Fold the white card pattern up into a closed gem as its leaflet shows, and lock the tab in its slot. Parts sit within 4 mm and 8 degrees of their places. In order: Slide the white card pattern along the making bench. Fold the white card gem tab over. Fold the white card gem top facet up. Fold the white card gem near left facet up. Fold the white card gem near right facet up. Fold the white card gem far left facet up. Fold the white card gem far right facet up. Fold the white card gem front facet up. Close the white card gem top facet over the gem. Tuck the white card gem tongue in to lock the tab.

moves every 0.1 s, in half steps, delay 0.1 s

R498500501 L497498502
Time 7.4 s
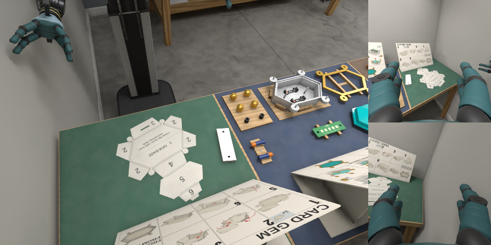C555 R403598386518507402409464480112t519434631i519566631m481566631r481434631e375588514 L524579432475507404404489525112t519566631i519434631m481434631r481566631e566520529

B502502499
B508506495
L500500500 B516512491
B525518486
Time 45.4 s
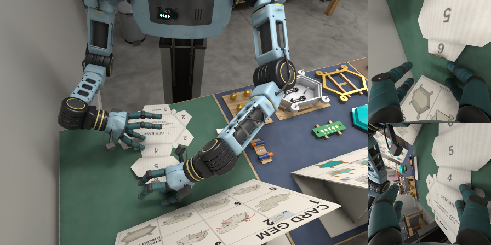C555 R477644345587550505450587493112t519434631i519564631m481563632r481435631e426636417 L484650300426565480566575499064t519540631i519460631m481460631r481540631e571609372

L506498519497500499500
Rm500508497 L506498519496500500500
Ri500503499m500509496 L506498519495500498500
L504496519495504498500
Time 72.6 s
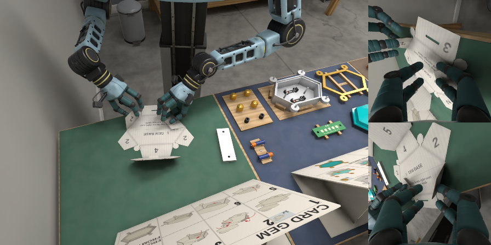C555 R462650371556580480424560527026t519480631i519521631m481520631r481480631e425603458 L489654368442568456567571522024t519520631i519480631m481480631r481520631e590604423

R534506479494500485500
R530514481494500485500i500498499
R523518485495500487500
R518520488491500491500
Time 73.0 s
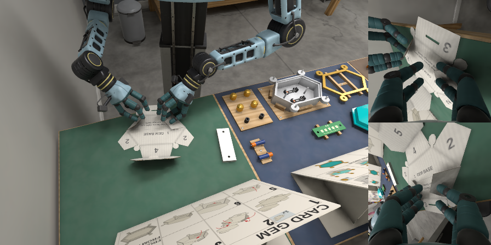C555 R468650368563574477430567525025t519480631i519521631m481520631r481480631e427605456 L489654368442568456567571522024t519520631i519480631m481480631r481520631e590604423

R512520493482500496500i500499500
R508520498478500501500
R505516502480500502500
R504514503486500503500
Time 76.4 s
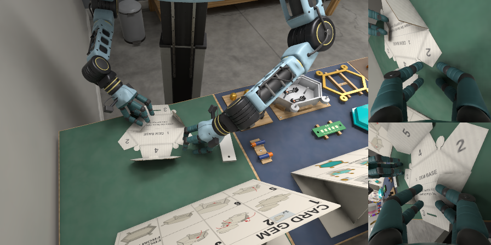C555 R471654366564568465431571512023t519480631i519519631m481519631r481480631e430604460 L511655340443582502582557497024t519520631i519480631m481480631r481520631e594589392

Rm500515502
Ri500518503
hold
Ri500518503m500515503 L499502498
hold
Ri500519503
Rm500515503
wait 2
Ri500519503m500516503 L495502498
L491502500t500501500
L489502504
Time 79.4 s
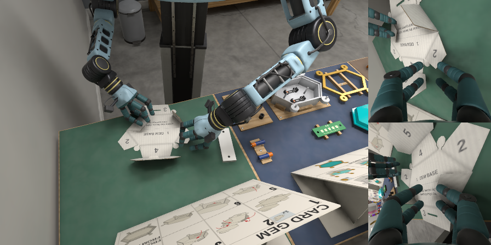C555 R471654366564568465431571512025t519480631i519520631m481521631r481480631e430604461 L508650342444583501582556497025t519522632i519480631m481480631r481521631e594588391

L481484511
Lt501495499
hold
hold
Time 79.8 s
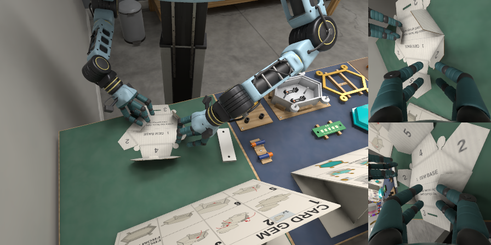C555 R471654366564568465431571512025t519480631i519520631m481521631r481480631e430604461 L505647343443582501582557497020t519517630i519480631m481480631r481521631e594588390

Lt500501500
hold
Lt500503501
hold
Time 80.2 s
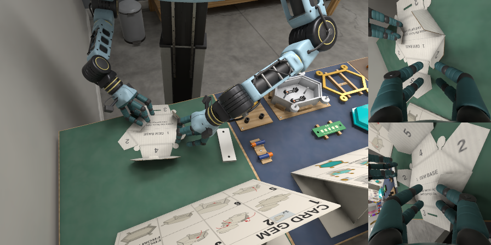C555 R471654366564568465431571512025t519480631i519520631m481521631r481480631e430604461 L505647343443582501582557497020t519517630i519480631m481480631r481521631e594588391

Lt500503501
L496502500
Rm500514503 Lt500503501
hold
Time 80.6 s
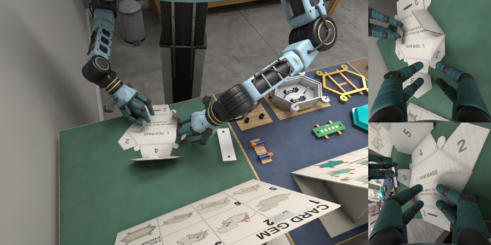C555 R471654366564568465431571512025t519480631i519520631m481521631r481480631e430604461 L505647343443582501582557497023t519519631i519480631m481480631r481521631e594588390

L501504497
L511506491t500502501
L522514486500498500500
L527526483
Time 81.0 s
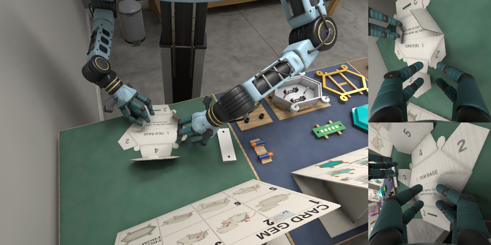C555 R471654366564568465431571512025t519480631i519520631m481520631r481480631e430604460 L506648342443582502582557497025t519521632i519480631m481480631r481521631e594588391

L523534485t500499500
L513538490t500499499
Ri500521503 L503530496
L495520503
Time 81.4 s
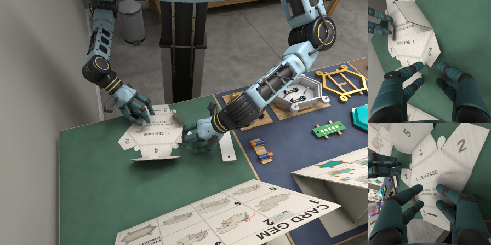C555 R471654366564568465431571512025t519480631i519520631m481520631r481480631e430604460 L510653340443582501582557498024t519521631i519480631m481480631r481521631e594589391

L490504506
L486490508
L483480510
Rm500514502 L476478511
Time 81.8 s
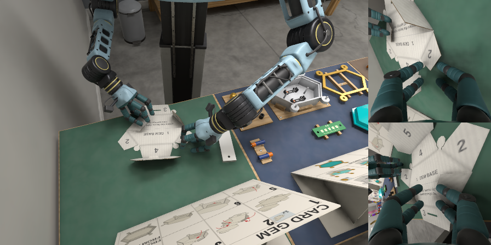C555 R471654366564568465431571512025t519480631i519520631m481520631r481480631e430604460 L508653341443582501582557498024t519521631i519480631m481480631r481521631e593589392

L474484515
L469490518e492498493
L467492519501500502500
L467488519501500506500
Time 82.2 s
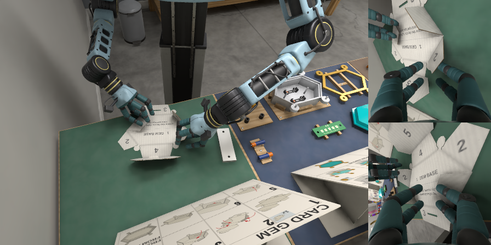C555 R471654366564568465431571512025t519480631i519520631m481520631r481480631e430604461 L504651344443582501582557498024t519521631i519480631m481480631r481521631e593589391

L468486520500500512500t500499500
L468490520502500515500
Ri500522503 L466496521500500516500
L466504521500500516500
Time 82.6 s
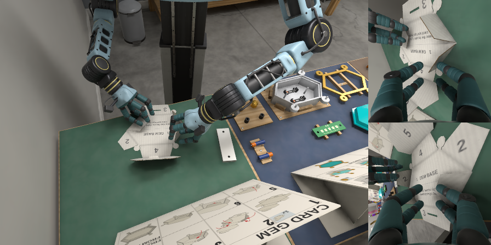C555 R471654366564568465431571512025t519480631i519520631m481520631r481480631e430603460 L499649347438579501579562498024t519521631i519480631m481480631r481521631e592590392

L468512520500500516500
L473518517502500515500t500499500
L479520512505500513500
L485522506515500510500
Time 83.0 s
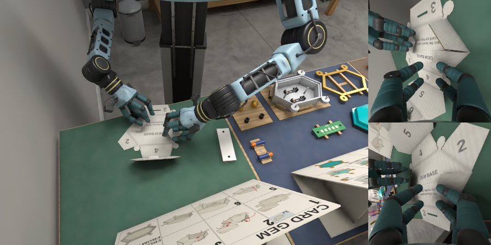C555 R471654366564568465431571512025t519480631i519520631m481520631r481480631e430603461 L494650350431573501573569498023t519520631i519480631m481480631r481521631e591592394

L489520501522500506500
L493518499520500503500
L496512497516500500500
L498510497512500500500
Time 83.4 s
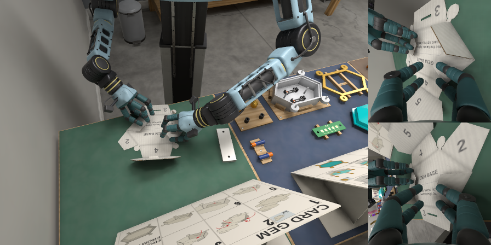C555 R471654366564568465431571512025t519480631i519520631m481520631r481480631e430603461 L492654351429569509570571505023t519519631i519480631m481480631r481520631e587594394

L499510498511500499500
Lt500502501r500502501
hold
Lt500504501r500505502
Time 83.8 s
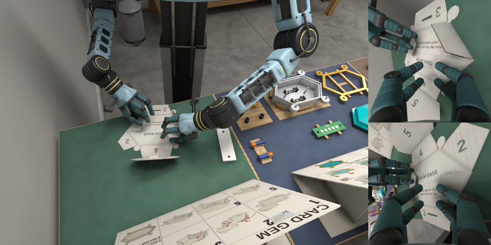C555 R471654366564568465431571512025t519480631i519520631m481520631r481480631e430603461 L492654351429569512570571509021t519518631i519480631m481480631r481517630e585594393

hold
Lt500505501r500506503
R497512499503500501500 Lr500507503
R493500499513500499500 Lt500506501r500508503
R486484499526500497500 L497508499
R465468511531500503500 Lr500509502
